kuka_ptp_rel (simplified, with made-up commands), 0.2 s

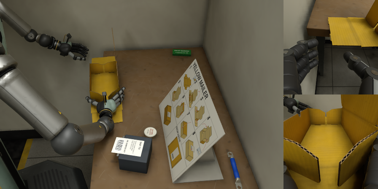R joints 32 38 -90 80 15 30 128, 479 5 25, 35 93 -12, 94 -34 8, 126, tips 0 -97 131, 23 86 142, 0 76 145, -23 76 146. L joints -7 73 -52 93 24 13 152, 476 408 22, 81 -39 -44, -42 -91 3, 51, tips 0 35 145, 23 -33 147, 0 -33 147, -23 -33 146. Torso joints 814. Base. Camera 209 -1027 942, 31 69 -66, 91 -42 -2

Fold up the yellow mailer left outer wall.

R: PTP_REL {A1 0.04, A2 0.06, A3 -0.01, A4 0.13, A5 -0.02, A6 -0.08, A7 0.00}
R: GRIP(125.8)
L: PTP_REL {A1 2.25, A2 -6.90, A3 -1.68, A4 -8.83, A5 2.62, A6 6.00, A7 -0.83}
L: GRIP(46.2)
L: SET_thumb({thumb_x 0.0, thumb_y 0.4, thumb_z 0.0})
L: SET_index({index_x 0.0, index_y -1.1, index_z 0.0})
L: SET_middle({middle_x 0.0, middle_y -1.0, middle_z 0.0})
L: SET_ring({ring_x 0.0, ring_y -1.1, ring_z 0.0})
